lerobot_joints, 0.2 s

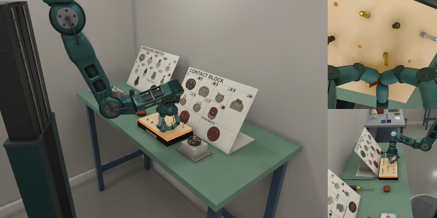R joints -10 12 93 42 -107 94, 417 132 42, 0 0 -100, 32 -95 0, 7, tips 0 -15 136, 5 3 136, -13 8 136. Torso joints 811. Base. Camera 288 -900 650, 10 90 -43, 99 -11 -1
{"j1.pos": -10.4, "j2.pos": 11.7, "j3.pos": 93.4, "j4.pos": 41.5, "j5.pos": -106.9, "j6.pos": 93.5, "grip.pos": 5, "thumb_x.pos": 0.0, "thumb_y.pos": -14.6, "thumb_z.pos": 136.2, "index_x.pos": 4.9, "index_y.pos": 2.8, "index_z.pos": 136.5, "middle_x.pos": -13.0, "middle_y.pos": 7.5, "middle_z.pos": 136.1, "t1.pos": 811.0, "forward.pos": 0.0, "left.pos": 0.0, "turn_left.pos": 0.0}

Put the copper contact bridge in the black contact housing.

{"j1.pos": -10.4, "j2.pos": 11.7, "j3.pos": 93.4, "j4.pos": 41.5, "j5.pos": -106.9, "j6.pos": 93.5, "grip.pos": 4, "thumb_x.pos": 0.0, "thumb_y.pos": -13.7, "thumb_z.pos": 136.2, "index_x.pos": 4.7, "index_y.pos": 3.3, "index_z.pos": 136.7, "middle_x.pos": -13.2, "middle_y.pos": 7.6, "middle_z.pos": 137.1, "t1.pos": 811.0, "forward.pos": 0.0, "left.pos": 0.0, "turn_left.pos": 0.0}
